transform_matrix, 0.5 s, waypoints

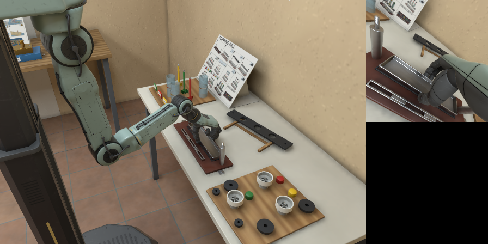R 574 96 33, 1 2 -100, 100 -1 1, 51, tips 20 20 148, 31 90 150, 8 90 150, -14 51 68. Base. Camera 54 -868 898, 32 75 -58, 92 -40 -2
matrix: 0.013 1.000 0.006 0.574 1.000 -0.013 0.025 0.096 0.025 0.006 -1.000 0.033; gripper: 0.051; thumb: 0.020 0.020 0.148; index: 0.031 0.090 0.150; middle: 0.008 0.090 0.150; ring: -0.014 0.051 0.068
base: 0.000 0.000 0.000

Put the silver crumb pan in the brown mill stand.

matrix: 0.013 1.000 0.003 0.574 1.000 -0.013 0.022 0.095 0.022 0.003 -1.000 0.032; gripper: 0.055; thumb: 0.020 0.017 0.149; index: 0.031 0.093 0.150; middle: 0.008 0.093 0.150
